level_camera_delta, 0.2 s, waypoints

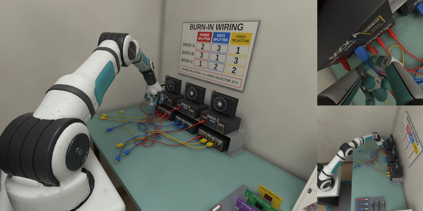R 21 389 1067, 31 89 33, -79 43 -43, 39, tips 0 28 100, 8 -1 147, 16 22 108, -16 22 108, -7 -1 146. Base. Camera 1305, 2 36 93, 100 -6 0

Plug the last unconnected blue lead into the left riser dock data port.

R506497504500500500499t500500500i480501488m500500500r500500500l517501489 B500500500
